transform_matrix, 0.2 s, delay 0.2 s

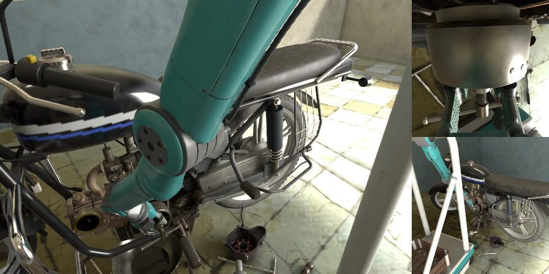R 821 -44 378, 12 -47 -88, -21 -87 43, 29. Camera 257 211 1039, 65 -57 -49, -68 -73 -5
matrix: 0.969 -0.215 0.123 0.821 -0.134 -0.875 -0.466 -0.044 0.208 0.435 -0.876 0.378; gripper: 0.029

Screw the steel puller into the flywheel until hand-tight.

matrix: 0.963 -0.226 0.148 0.820 -0.167 -0.929 -0.329 -0.046 0.212 0.292 -0.933 0.378; gripper: 0.001
